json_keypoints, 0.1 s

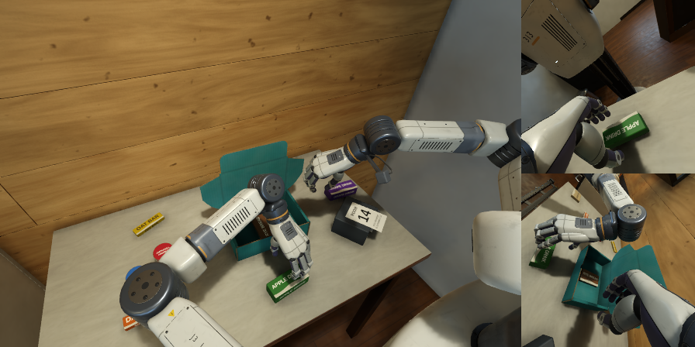R 514 -96 212, 22 -7 -97, 37 93 1, 25, tips 15 27 124, 21 67 125, 4 67 125, -13 68 122, -27 69 110. L 401 77 99, 1 -1 -100, 97 23 0, 66, tips 15 -6 124, 21 -87 125, 4 -87 125, -13 -87 122, -28 -89 109. Base. Camera 100 296 743, 68 -32 -66, -43 -90 0
{"right": {"points": [487.9, -86.7, 328.5, 505.7, -116.4, 211.4, 522.1, -74.7, 211.9], "thumb": [14.9, 27.1, 124.4], "index": [21.0, 67.1, 125.1], "middle": [4.4, 66.7, 125.3], "ring": [-12.7, 67.6, 121.6], "little": [-27.4, 68.8, 109.6]}, "left": {"points": [400.4, 78.2, 218.7, 442.9, 87.1, 98.8, 359.3, 67.6, 98.5], "thumb": [15.4, -6.2, 124.4], "index": [21.0, -87.1, 125.3], "middle": [4.0, -86.9, 125.1], "ring": [-12.7, -87.3, 121.9], "little": [-27.8, -88.9, 109.3]}, "base": [0.0, 0.0, 0.000]}

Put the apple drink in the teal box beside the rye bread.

{"right": {"points": [488.0, -86.8, 328.3, 505.8, -116.5, 211.2, 522.2, -74.8, 211.7], "thumb": [15.4, 26.9, 123.7], "ring": [-12.7, 66.9, 121.6], "little": [-27.5, 69.0, 109.6]}, "left": {"points": [383.6, 77.8, 209.2, 425.8, 83.8, 89.1, 340.4, 72.1, 89.4], "thumb": [15.4, -6.1, 124.4], "index": [20.9, -86.9, 125.2], "middle": [4.0, -86.7, 125.1], "ring": [-12.6, -86.7, 121.9], "little": [-27.9, -89.5, 109.3]}, "base": [0.0, 0.2, 0.000]}
